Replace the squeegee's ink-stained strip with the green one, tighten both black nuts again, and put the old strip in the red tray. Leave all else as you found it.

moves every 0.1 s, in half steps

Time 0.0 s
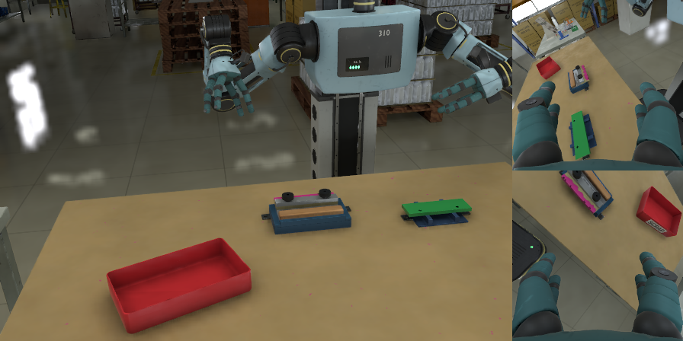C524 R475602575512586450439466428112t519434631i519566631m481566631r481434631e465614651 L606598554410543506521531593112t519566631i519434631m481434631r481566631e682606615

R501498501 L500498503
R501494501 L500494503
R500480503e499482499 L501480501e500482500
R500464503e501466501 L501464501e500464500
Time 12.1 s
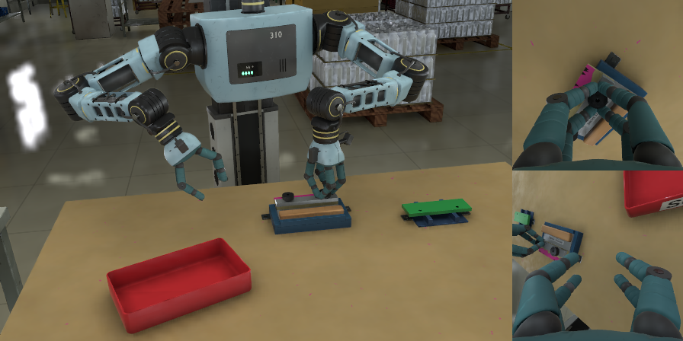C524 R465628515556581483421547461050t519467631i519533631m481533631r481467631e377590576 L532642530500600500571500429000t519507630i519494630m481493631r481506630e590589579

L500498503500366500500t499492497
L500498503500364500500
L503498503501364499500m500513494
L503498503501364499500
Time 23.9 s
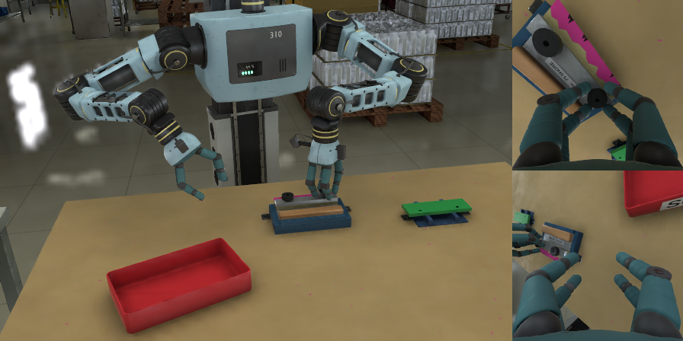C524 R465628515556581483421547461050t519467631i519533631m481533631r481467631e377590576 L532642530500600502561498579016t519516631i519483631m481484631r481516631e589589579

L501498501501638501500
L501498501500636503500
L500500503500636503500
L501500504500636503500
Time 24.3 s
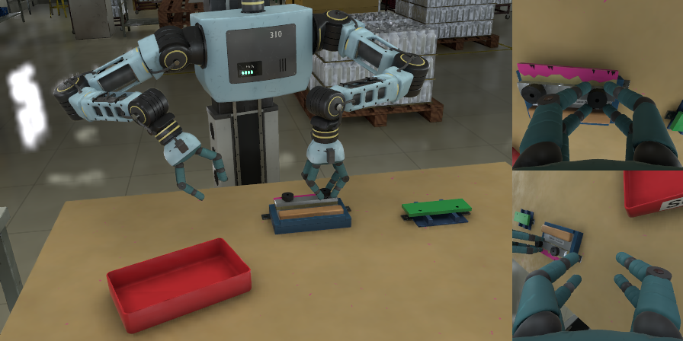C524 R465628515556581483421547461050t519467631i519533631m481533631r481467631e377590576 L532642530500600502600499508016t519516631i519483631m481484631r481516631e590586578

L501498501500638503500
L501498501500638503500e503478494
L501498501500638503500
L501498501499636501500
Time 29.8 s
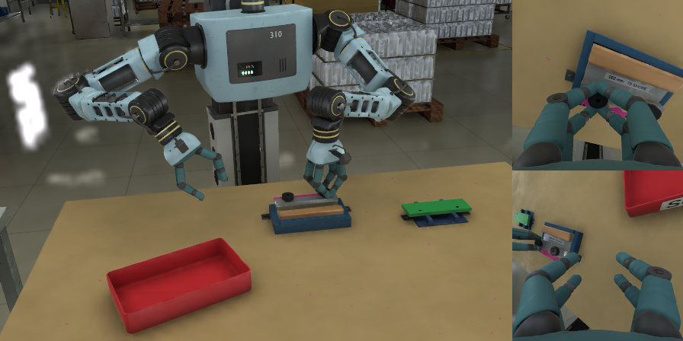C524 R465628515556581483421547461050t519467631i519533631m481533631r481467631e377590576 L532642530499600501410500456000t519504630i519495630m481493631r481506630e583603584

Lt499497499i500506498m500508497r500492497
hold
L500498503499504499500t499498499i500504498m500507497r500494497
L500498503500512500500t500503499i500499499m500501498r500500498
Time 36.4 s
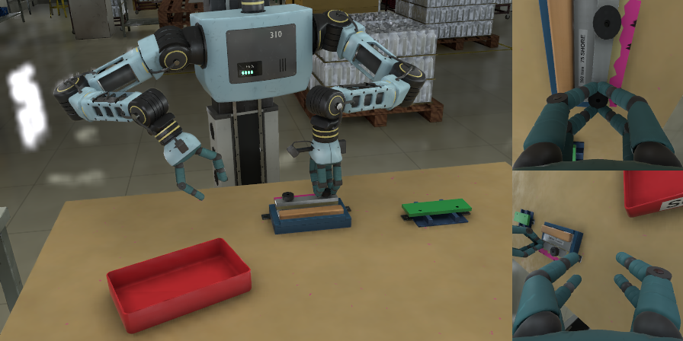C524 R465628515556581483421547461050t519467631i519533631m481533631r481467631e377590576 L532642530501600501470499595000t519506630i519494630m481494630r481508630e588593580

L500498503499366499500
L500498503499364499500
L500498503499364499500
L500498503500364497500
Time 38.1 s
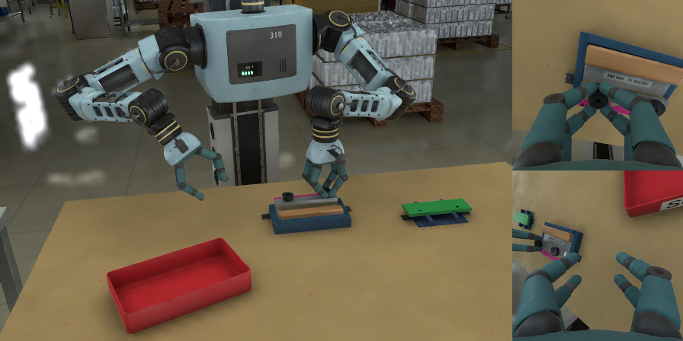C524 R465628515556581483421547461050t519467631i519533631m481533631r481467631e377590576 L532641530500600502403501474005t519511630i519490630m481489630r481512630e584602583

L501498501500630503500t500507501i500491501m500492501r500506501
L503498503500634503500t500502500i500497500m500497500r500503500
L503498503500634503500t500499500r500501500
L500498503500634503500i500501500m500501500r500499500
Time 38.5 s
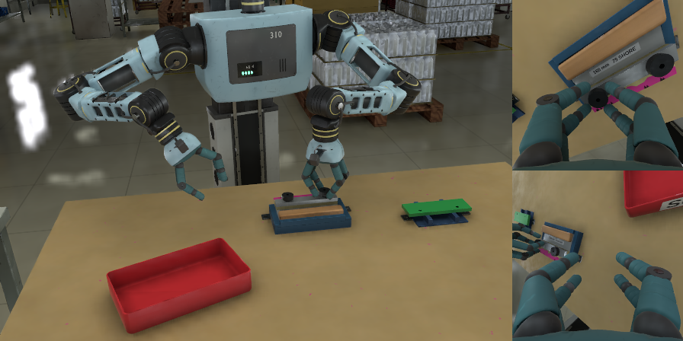C524 R465628515556581483421547461050t519467631i519533631m481533631r481467631e377590576 L532641530500600501414500551018t519517631i519483631m481483631r481517631e587597582

L501498501500636503500e512472492
L500500503501636504500i500501500
L501500501501636504500
L501500501500634503500
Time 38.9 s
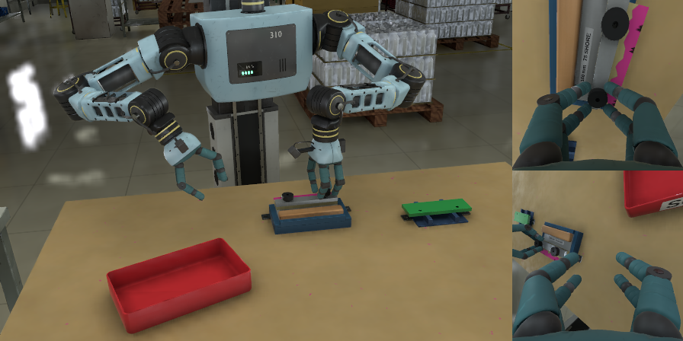C524 R465628515556581483421547461050t519467631i519533631m481533631r481467631e377590576 L532641530500600502480498598016t519516631i519484631m481484631r481516631e589593580

L501498501500634503500
L503498503500634503500e507476493
L503498503500636503500
L501498501500636503500
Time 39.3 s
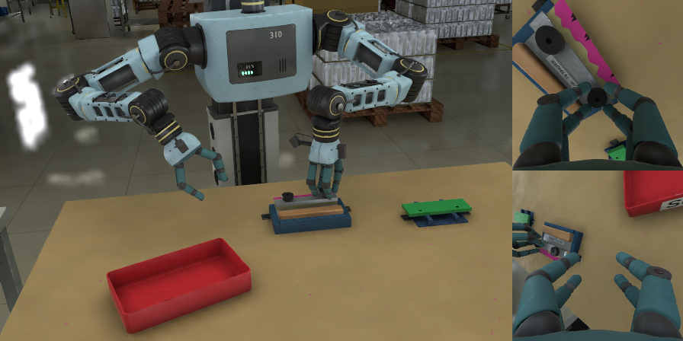C524 R465628515556581483421547461050t519467631i519533631m481533631r481467631e377590576 L532641530500600502558499582016t519516631i519484631m481484631r481516631e590589579

L500500503500636503500
L501498501500634503500
L500500503500634503500
L501498501500634503500e502478493
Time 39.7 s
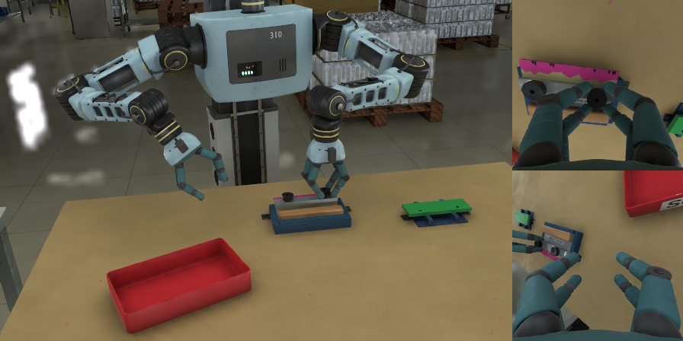C524 R465628515556581483421547461050t519467631i519533631m481533631r481467631e377590576 L532641530500600502599500513016t519516631i519484631m481484631r481516631e590586579

L501500501500636503500
L501498501500636503500
L500498503500636503500
L500498503500634503500
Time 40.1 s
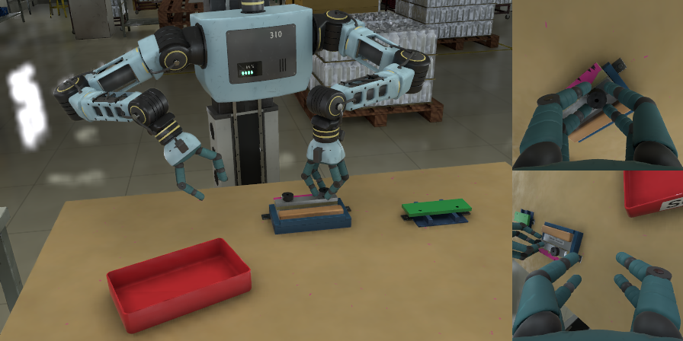C524 R465628515556581483421547461050t519467631i519533631m481533631r481467631e377590576 L532641530500600502577502436016t519516631i519484631m481484631r481516631e591583578

L500500503500634503500
L503500503500634503500e502482496
L501498501500636503500
L501498501498636504500
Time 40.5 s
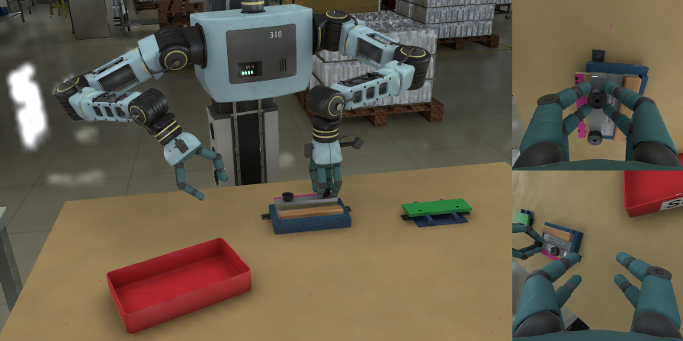C524 R465628515556581483421547461050t519467631i519533631m481533631r481467631e377590576 L532641530500600503506503400016t519516631i519484631m481484631r481516631e591580577

L500498503498636504500
L503498503499610501500
L503498503499566501500
hold
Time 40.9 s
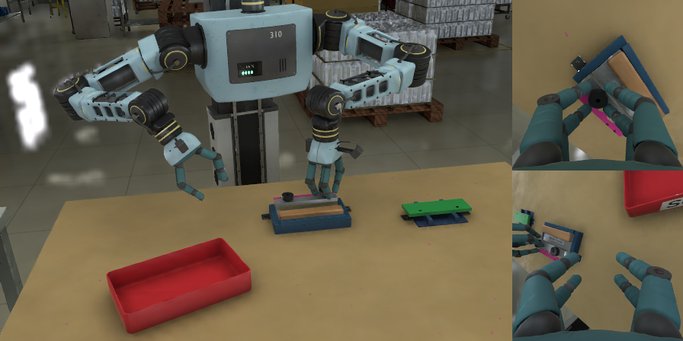C524 R465628515556581483421547461050t519467631i519533631m481533631r481467631e377590576 L532641530500600502442502419016t519516631i519484631m481484631r481516631e591579577

L500500503
L500500503500500500500
hold
Lt500495500i500505500m500505500r500495500
L501498501500498500500
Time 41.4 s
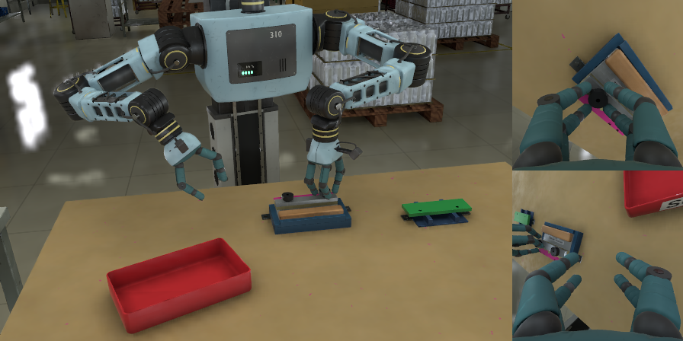C524 R465628515556581483421547461050t519467631i519533631m481533631r481467631e377590576 L532641530500600502439502420014t519515631i519485631m481484631r481515631e591579577

L501498501500496500500t500495500m500505500r500495500
L501498501500492500500t500495500i500505500m500505500r500495500
L501498501500488500500t500495500i500505500m500505500r500495500
L501500501500480500500t500495500i500505500m500501500r500500499
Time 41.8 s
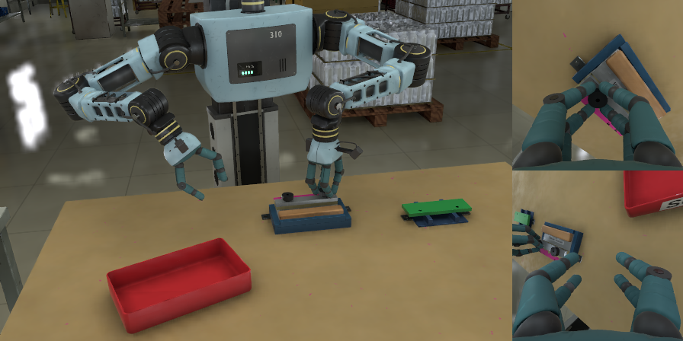C524 R465628515556581483421547461050t519467631i519533631m481533631r481467631e377590576 L532641530500600502443502418002t519509631i519490631m481489632r481511632e591579577

L501500501499456499500t500495500i500505500m500500499r500501499
L503500503499418499500t500498499i500504499m500506498r500494498e500502500
L501500504499388499500t500495497i500508496m500511495r500489496
L501500501500372497500t500494496i500509495m500512495r500488496
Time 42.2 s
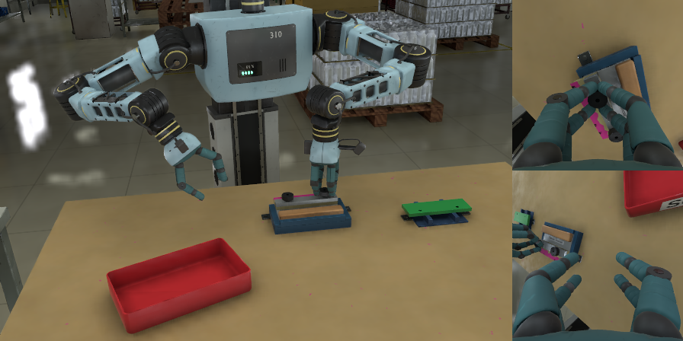C524 R465628515556581483421547461050t519467631i519533631m481533631r481467631e377590576 L532641530500600502481502402000t519507631i519493631m481490631r481509631e591580577

L501498501500368497500i500509495m500512495r500489495
L501498501500366497500t500493497i500510495m500512495r500488495
L500498503499366499500t500493497i500511495m500513495
L500498503500366497500e497512503
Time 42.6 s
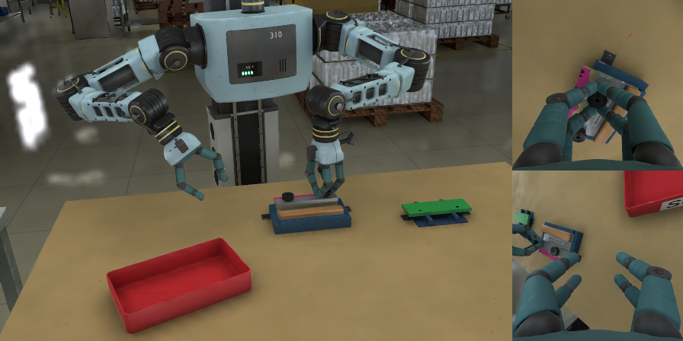C524 R465628515556581483421547461050t519467631i519533631m481533631r481467631e377590576 L532641530500600502558501418000t519506630i519493630m481492631r481507630e591583578

L500498503500366497500
L501498501500366497500m500512494
L501498501500366497500
L503498503500366497500e497514503
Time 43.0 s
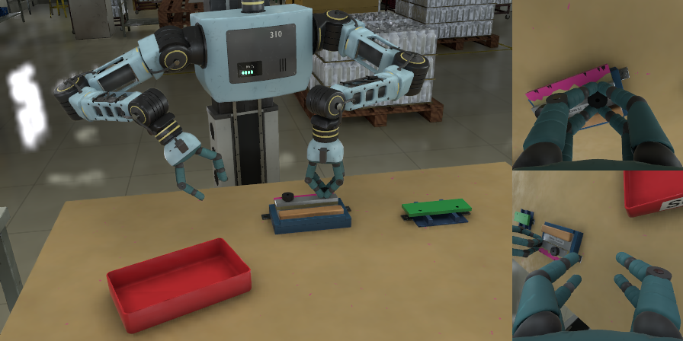C524 R465628515556581483421547461050t519467631i519533631m481533631r481467631e377590576 L532641530500600502599500486000t519506630i519493630m481493631r481507631e590585578

L500498503500366497500
L501498504499366499500
L501498504499366499500
L503498503499366499500e498512504
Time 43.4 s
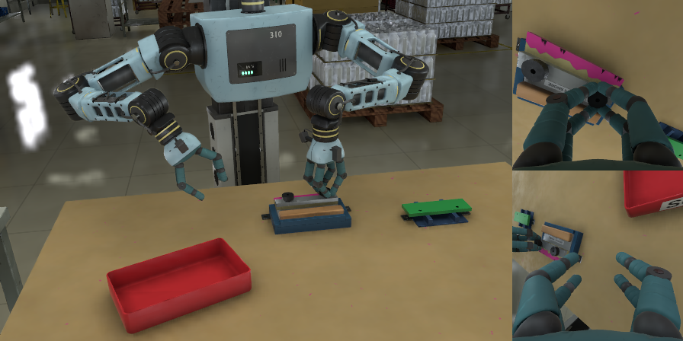C524 R465628515556581483421547461050t519467631i519533631m481533631r481467631e377590576 L532641530500600502578499562000t519506630i519493630m481493630r481507631e590588579

L501498501500366497500
L501498501500366497500
L501498501500366497500
L501498501499366499500
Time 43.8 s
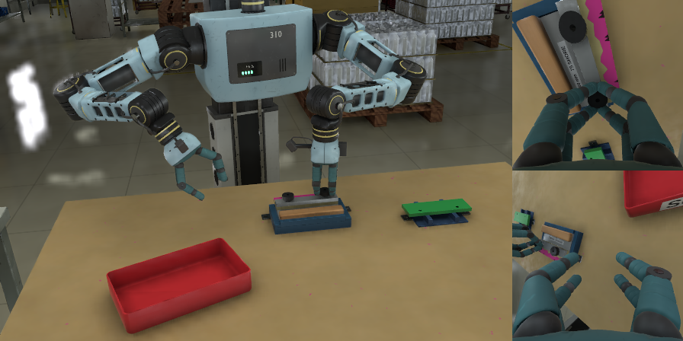C524 R465628515556581483421547461050t519467631i519533631m481533631r481467631e377590576 L532641530500600502508498600000t519506630i519493630m481493630r481507631e589591580

L501498504499366499500
L501498504499366499500
L501498504500368497500e491520505
L501498501500368497500
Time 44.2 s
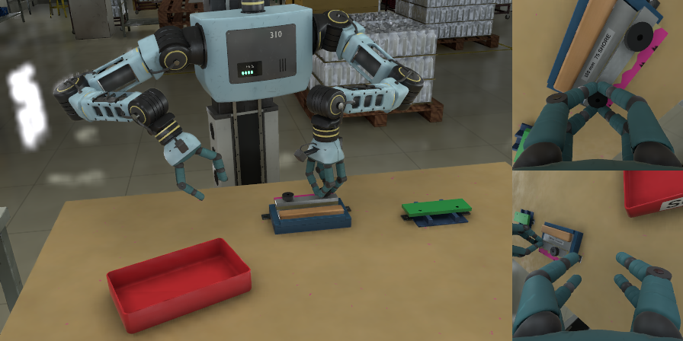C524 R465628515556581483421547461050t519467631i519533631m481533631r481467631e377590576 L532641530500600502433499574000t519506630i519493630m481493630r481507631e588595581

L501498501500366497500
L500498503500366497500
L500498503500366497500
L500498503500366497500e484524506
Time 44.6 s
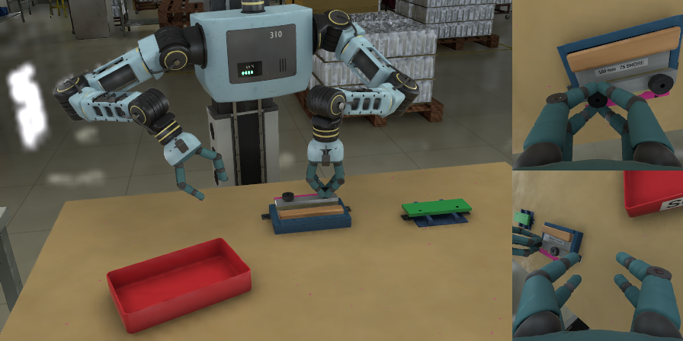C524 R465628515556581483421547461050t519467631i519533631m481533631r481467631e377590576 L532641530500600502400500503000t519506630i519494630m481493630r481507631e585600582

L500496503500390497500
L501492501500434497500
L501490501
Lr500488494
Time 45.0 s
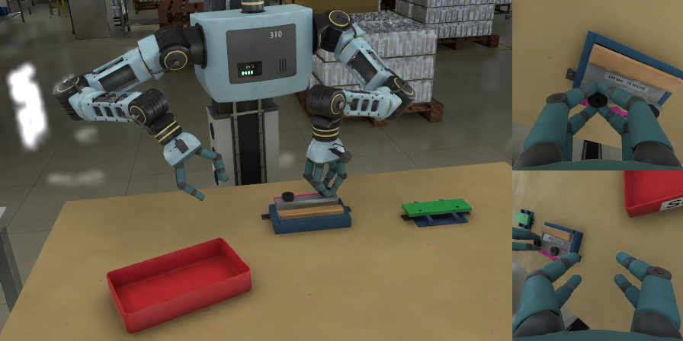C524 R465628515556581483421547461050t519467631i519533631m481533631r481467631e377590576 L532641530500600502411501455000t519506630i519494630m481493630r481507631e583602583

L501494504t499494497i500509495m500510495r500489495
L501496504t499493496i500511494m500512494r500488494
hold
Lt500493497i500510495
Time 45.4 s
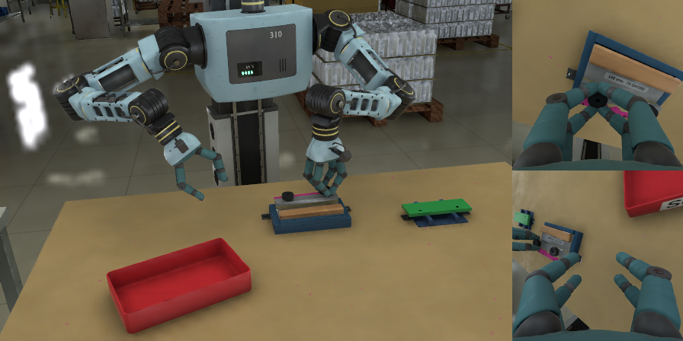C524 R465628515556581483421547461050t519467631i519533631m481533631r481467631e377590576 L532640530500600502411501455000t519506630i519494630m481493630r481507631e583602583

L503500503499504501500t500494497i500508496m500510495r500490495
L501502501499510501500t500500499i500501499m500503498r500497498
L501504501499536501500t500507501i500493501m500494500r500506500
L500502503499576501500t500509501i500491501m500492500r500508500
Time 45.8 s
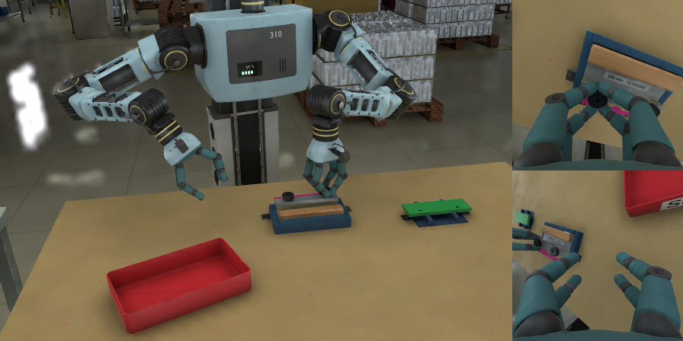C524 R465628515556581483421547461050t519467631i519533631m481533631r481467631e377590576 L532641530500600502408501462000t519508630i519492630m481491631r481509631e584602583

L500500503500608503500t499509501i500491501m500492501r500508500
L503500503501624501500i500493500m500493501r500505500e516470491
L501500501500628503500t500501500i500497500m500497500r500502500
L501498501500630503500i500499500
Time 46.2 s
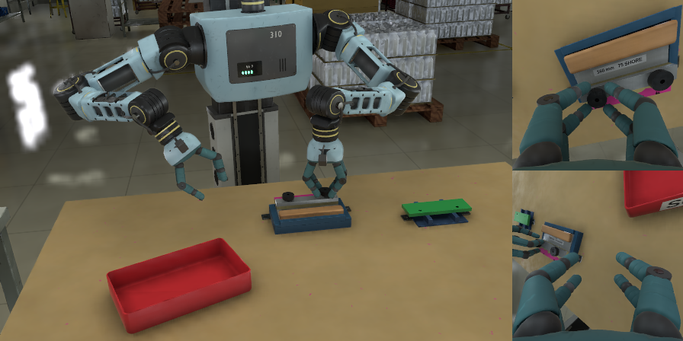C524 R465628515556581483421547461050t519467631i519533631m481533631r481467631e377590576 L532641530500600502405500530018t518517631i519483631m481483631r481516631e586598582

L501498501501630504500i500501500m500501500
L503498503501628504500
L503500503501628504500
L500498503500628503500e509474492
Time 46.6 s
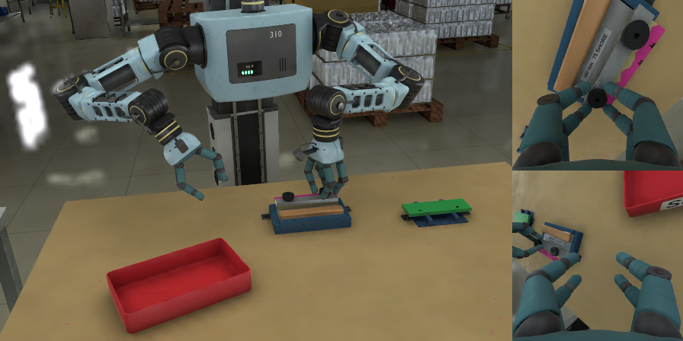C524 R465628515556581483421547461050t519467631i519533631m481533631r481467631e377590576 L532641530500600502454498589016t519516631i519483631m481484631r481516631e588594581

L501498501500630503500
L501498501500630503500
L501500501501630504500
L501500501501628504500
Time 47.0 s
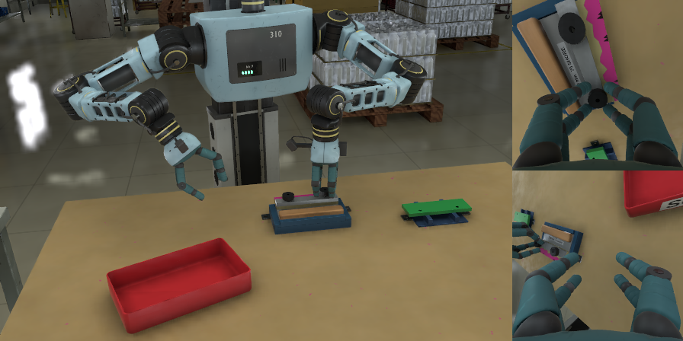C524 R465628515556581483421547461050t519467631i519533631m481533631r481467631e377590576 L532641530500600502531498595016t519516631i519484631m481484631r481516631e589590579

L501498501500628503500
L500498503500628503500
L500498503500630503500e503478492
L501498501500630503500
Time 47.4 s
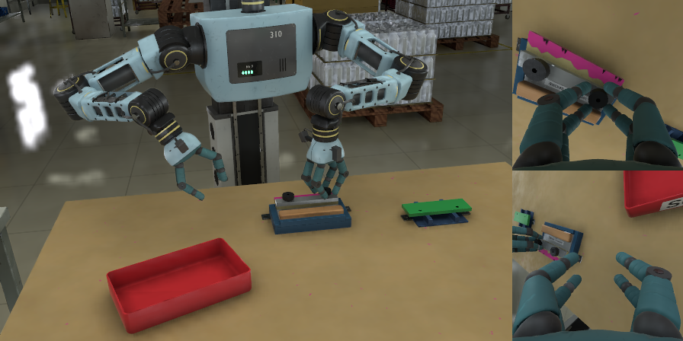C524 R465628515556581483421547461050t519467631i519533631m481533631r481467631e377590576 L532641530500600503589499546016t519516631i519484631m481484631r481516631e590587578

L503500503500630503500
L503500503500630503500
L500498503500630503500
L500498503500628503500
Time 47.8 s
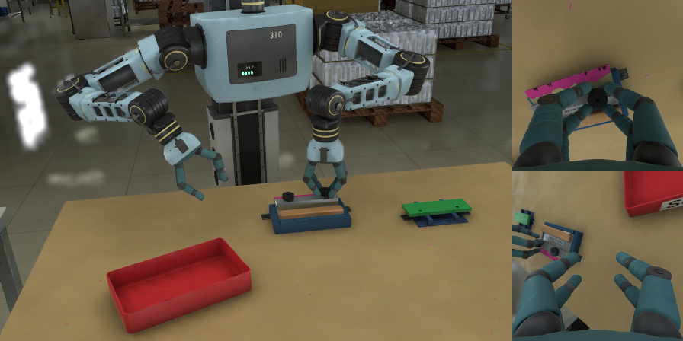C524 R465628515556581483421547461050t519467631i519533631m481533631r481467631e377590576 L532641530500600502595500469016t519516631i519484631m481484631r481516631e590584578

L500498503500628503500e500480494
L501500501500628503500
L501498501501606501500
L501500501500564500500
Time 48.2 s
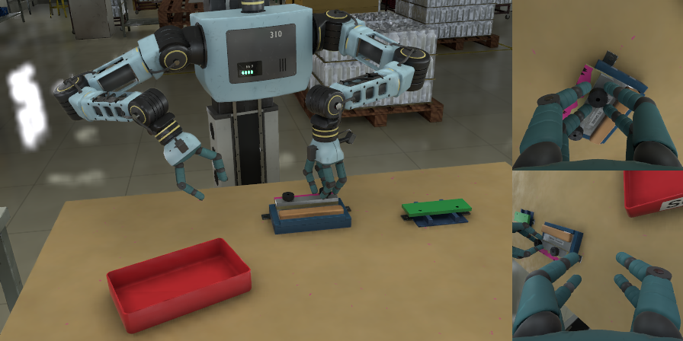C524 R465628515556581483421547461050t519467631i519533631m481533631r481467631e377590576 L532641530501600502548502412016t519516631i519484631m481484631r481516631e591581577

L501498501500526500500
hold
hold
hold
Lt500495500i500505500m500505500r500496500
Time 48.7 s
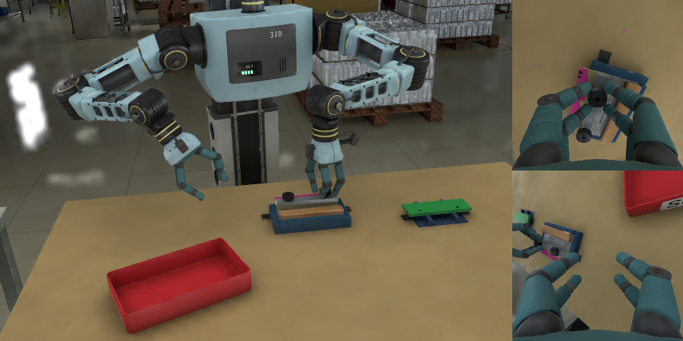C524 R465628515556581483421547461050t519467631i519533631m481533631r481467631e377590576 L532641530501600502538502407016t519516631i519484631m481484631r481516631e591581577

L501500504500498500500
L501500504500494500500t500495500i500505500m500505500r500496500
L500500503500490500500t500495500i500505500m500505500r500496500
L501498501500484500500t500495500i500505500m500505500r500496500
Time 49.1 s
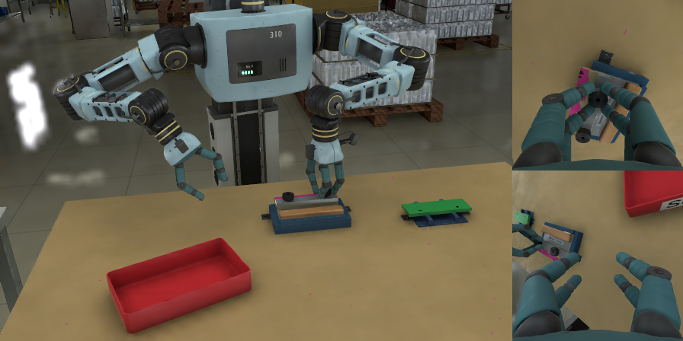C524 R465628515556581483421547461050t519467631i519533631m481533631r481467631e377590576 L532641530501600502540502409005t519510631i519489631m481489631r481512631e591581577

L501498501500472500500t500495500i500505500m500505500r500496500
L500498503499440499500t500495500i500499500m500505500r500496500
L500500503497406497500t500497499i500502499m500503499r500499500
L500500503497382497500t500495498i500507497m500506497r500495498
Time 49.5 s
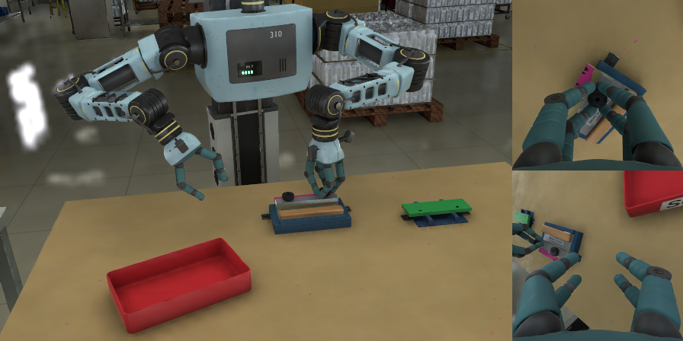C524 R465628515556581483421547461050t519467631i519533631m481533631r481467631e377590576 L532641530501600502567501426002t519507632i519489632m481492632r481510631e590582577

L500500503497374497500t500493496i500513495m500511495r500490496e499510501
L501498501499372499500t500491495i500515493m500513493r500487494
L501498501499372499500
L501498501500372497500t499492496i500514494m500512494r500488494
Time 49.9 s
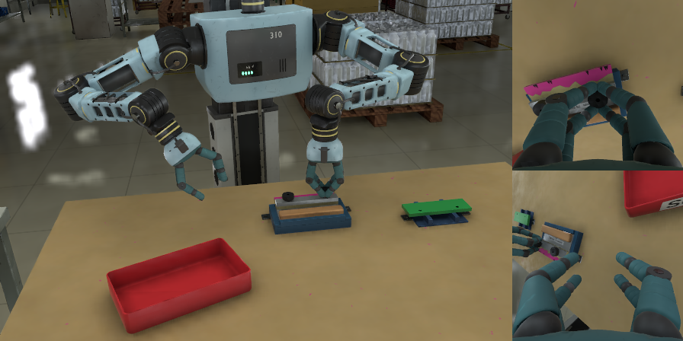C524 R465628515556581483421547461050t519467631i519533631m481533631r481467631e377590576 L532641530501600502600499493000t519506630i519492631m481495630r481508631e590585578

L501500504499372496500
L503500503499372496500
L501500501497372497500
L501498501497372497500e496514504
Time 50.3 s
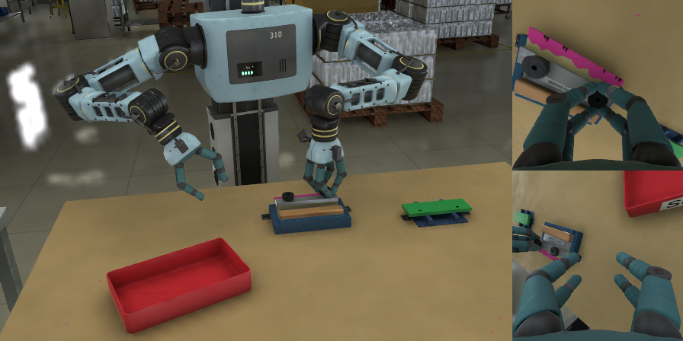C524 R465628515556581483421547461050t519467631i519533631m481533631r481467631e377590576 L532641530502600502576497565000t519506630i519493631m481495630r481508630e589588578

L500500503497372497500
L501498504499372499500
L501500504499374499500
L501498501497374497500
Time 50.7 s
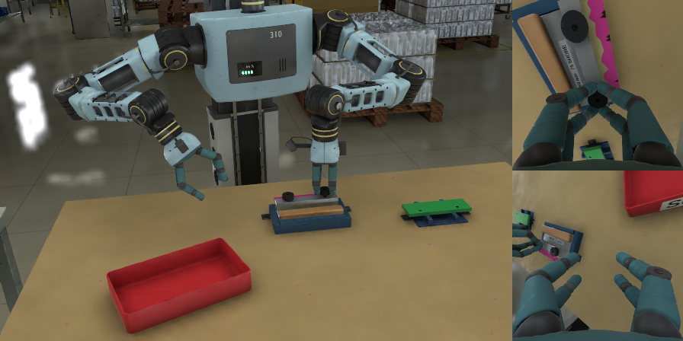C524 R465628515556581483421547461050t519467631i519533631m481533631r481467631e377590576 L532641530501600503508497600000t519506630i519493631m481495630r481508630e588591579

L501500501499372496500e491516502
L501500501499372496500
L500500503497372497500
L500498503497372497500
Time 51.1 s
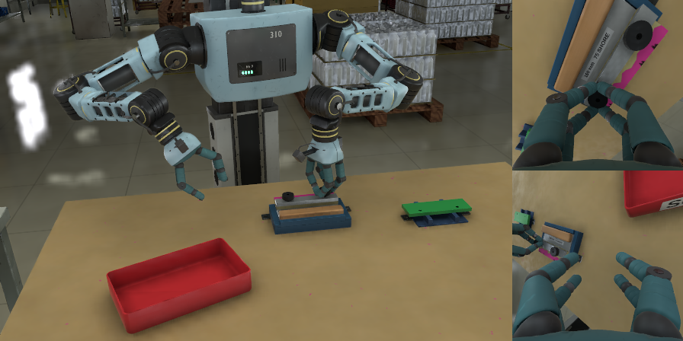C524 R465628515556581483421547461050t519467631i519533631m481533631r481467631e377590576 L532641530501600503436499577000t519506630i519493631m481495630r481508630e587595580

L500498503497372497500
L501498501499372496500e490522507
L500500503499372496500
L500500503497372497500
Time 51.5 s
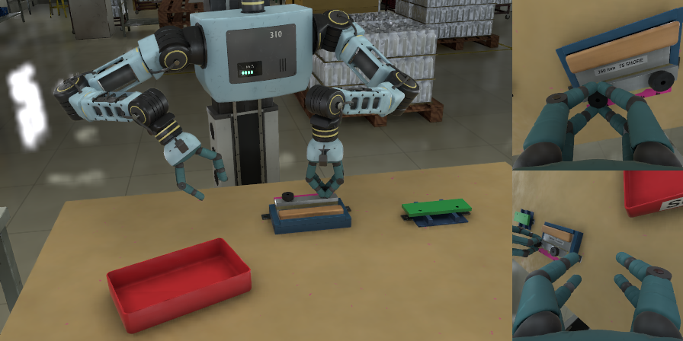C524 R465628515556581483421547461050t519467631i519533631m481533631r481467631e377590576 L532641530501600503400501509000t519506630i519493631m481495630r481508630e585599581

L501498501497380497500
L503496503499416499500
L501492504
hold
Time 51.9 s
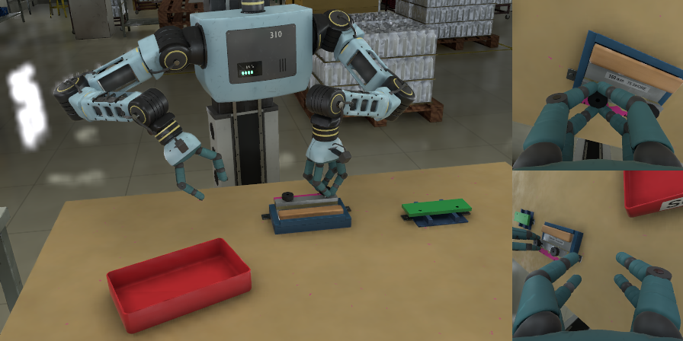C524 R465628515556581483421547461050t519467631i519533631m481533631r481467631e377590576 L532640530501600503411502455000t519506630i519493631m481495630r481508630e583603583

L501496501500498500500t500493498i500511495m500510496r500490496
L501498501t500495498i500510496m500508497r500492497
hold
Lt499494497
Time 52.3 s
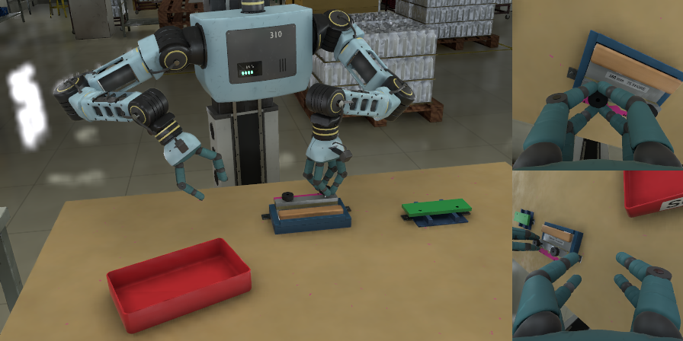C524 R465628515556581483421547461050t519467631i519533631m481533631r481467631e377590576 L532640530501600503411502454000t519506631i519492631m481494631r481508631e583603583

R506498503t500506500i500494500m500494500r500506500 L501496501
R524498508501498507500t500504499i500494499m500494499r500506499 L501488501e503490494
R545498513502496514500t500501500i500498500m500498500r500502500e508456431 L503480503500502500500
R557500518505496523500t500505500i500495500m500495500r500505500e532498417 L517476506500508500500
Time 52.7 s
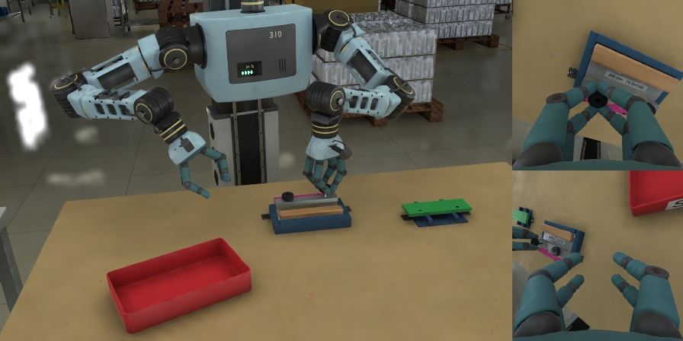C524 R468628516554583484420544460041t519471631i519529631m481529631r481471631e377586570 L532638530501600503411502454000t519506631i519492631m481494631r481508631e583601582

R568500519504496529500t500504500e567558413 L535478512500516500500
R582498522507494531500t500505500i500495500m500495500r500505500 L554480518499524501500
R596498526507492534500t500505499i500492498m500492498r500508498 L578488526499532501500
R603498528507492537500t500517494i500474490m500474490r500526490e651568395 L596494532499538501500e578470553
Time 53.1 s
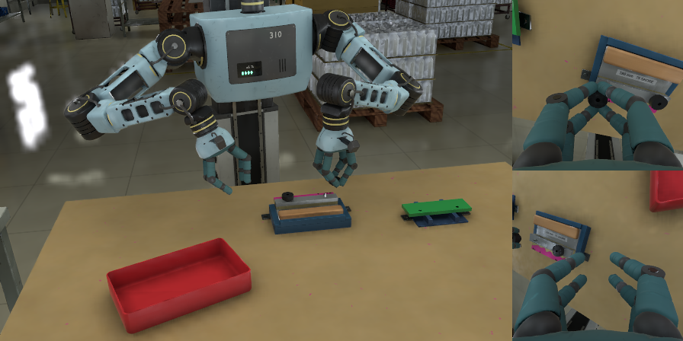C524 R481629520538592489414531460031t519476631i519523631m481523631r481477631e392599555 L540635532501600502406501466000t519506631i519492631m481494631r481508631e590600586

R608502529508492539500t500502500i500497500m500497500r500503500e660542403 L605498535499542501500t500493497i500512495m500510495r500490495e585460561
R605508529508492539500t500497502i500506502m500506502r500494502 L607502535499544501500t500492496i500513494m500512494r500488494e579460566
R602516529508492539500e656504431 L602512535499544501500t499491496i500514493
R592522527508492536500e639484444 L593530531500544500500m500512494
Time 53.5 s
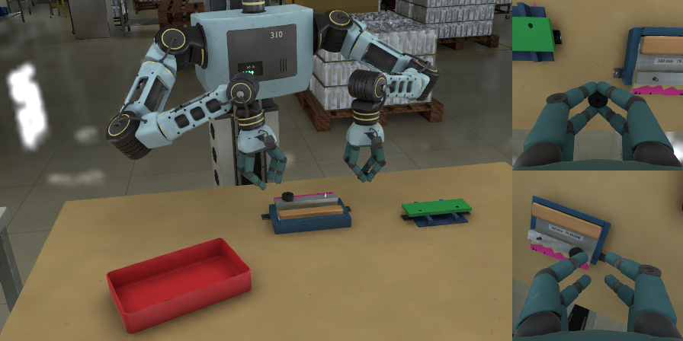C524 R499631524516599495411512456024t519479631i519520630m481520630r481480630e420605540 L559636538500600500400500492000t519506631i519493631m481495631r481508630e604594598

R574528522507492531500e607470457 L571558525500542500500
R549528515506494522500e572470472 L547576516500540500500
R524518508502496511500e538482485 L525578510500532500500
R508508503e514492495 L512566508499524499500
